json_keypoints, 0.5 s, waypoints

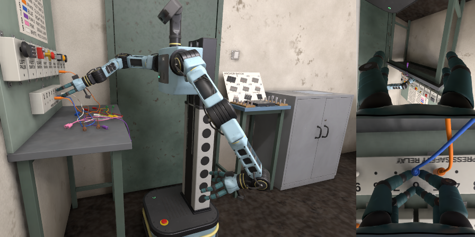R 636 -179 962, 91 -1 -42, 2 100 1, 7, tips 18 -11 129, 19 12 130, -19 5 128, -19 -5 128. L 2 365 605, 64 -67 -39, 68 72 -12, 112, tips 19 66 131, 19 -66 131, -19 -66 131, -19 66 131. Base. Camera 420 1070 1101, -34 -91 -24, -94 34 2
{"right": {"points": [527.0, -177.1, 1011.8, 635.7, -192.1, 961.5, 636.2, -165.3, 961.7], "thumb": [18.4, -11.2, 129.3], "index": [18.6, 11.8, 130.1], "middle": [-18.6, 4.6, 127.7], "ring": [-18.6, -5.1, 127.6]}, "left": {"points": [-74.7, 445.1, 651.3, 46.6, 412.8, 596.6, -42.9, 317.6, 612.8], "thumb": [18.6, 66.0, 131.1], "index": [18.6, -66.1, 131.0], "middle": [-18.6, -66.1, 131.0], "ring": [-18.6, 66.1, 131.1]}, "base": [0.0, 0.0, 0.000]}

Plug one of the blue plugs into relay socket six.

{"right": {"points": [526.6, -177.0, 1011.0, 635.5, -195.3, 961.1, 636.1, -162.1, 961.4], "thumb": [18.5, -15.0, 129.5], "index": [18.6, 15.9, 130.2], "middle": [-18.6, 8.3, 128.0], "ring": [-18.6, -8.7, 127.8]}, "left": {"points": [-74.1, 445.1, 651.3, 47.1, 412.9, 596.5, -42.4, 317.6, 612.9], "thumb": [18.6, 66.1, 131.0], "ring": [-18.6, 66.1, 131.0]}, "base": [0.1, 0.0, 0.000]}
